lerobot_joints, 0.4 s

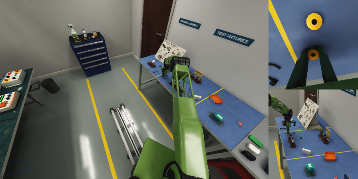R joints -17 77 48 0 55 -128, 1101 309 1, 0 0 -100, -58 -81 0, 25. Torso joints 816. Base. Camera 9 230 892, 58 29 -76, 45 -89 0
{"j1.pos": -16.5, "j2.pos": 76.7, "j3.pos": 48.3, "j4.pos": 0.1, "j5.pos": 55.1, "j6.pos": -128.0, "grip.pos": 24, "t1.pos": 815.6, "forward.pos": 0.0, "left.pos": 0.0, "turn_left.pos": 0.0}

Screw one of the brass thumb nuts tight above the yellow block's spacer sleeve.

{"j1.pos": -16.3, "j2.pos": 74.9, "j3.pos": 50.2, "j4.pos": 0.1, "j5.pos": 54.9, "j6.pos": -129.2, "grip.pos": 0, "t1.pos": 815.7, "forward.pos": 0.0, "left.pos": 0.1, "turn_left.pos": 0.0}
